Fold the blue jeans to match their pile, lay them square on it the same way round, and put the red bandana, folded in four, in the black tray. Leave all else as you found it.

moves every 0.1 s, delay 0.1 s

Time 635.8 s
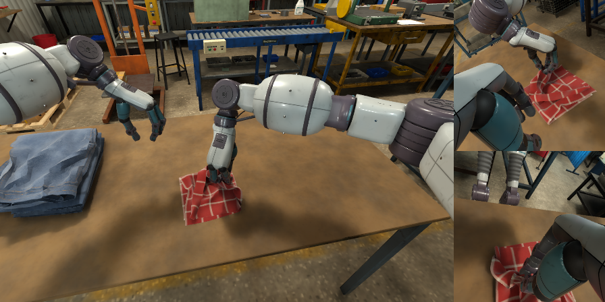C541 R499629367507599512458513410000t520545654i530563655m506562653e599562335 L437601386502599485400500491031t521467653i530417655m506416655e371548292 E488541

R483504488506514498500
R483505488506514498500
R483505489505514498500
R483505489503513498500
R484507488503512498500
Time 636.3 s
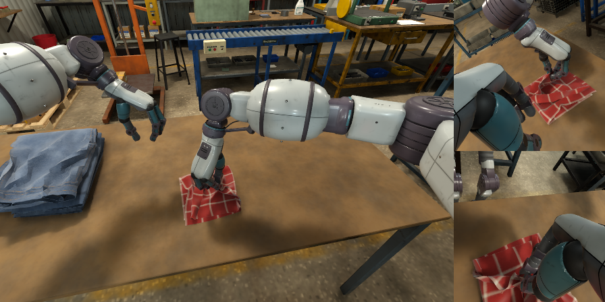C541 R491631362516597519437525426000t520545654i530563655m506562653e598561335 L437602386502599485400500491031t521467653i530417655m506416655e371548293 E488541

R484509488502511498500e492500503
R484511488502511498500
R485512489502511498500
R486513488502511498500
R487512489502510498500
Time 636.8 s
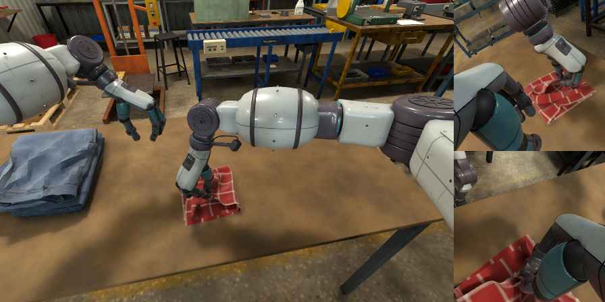C541 R483636356525595518425531442000t520545654i530563655m506562653e593562337 L437601386502599485400500491031t521467653i530417655m506416655e372548293 E488541

R489510491502508499500
R493508494502506499500
R496505497
hold
hold
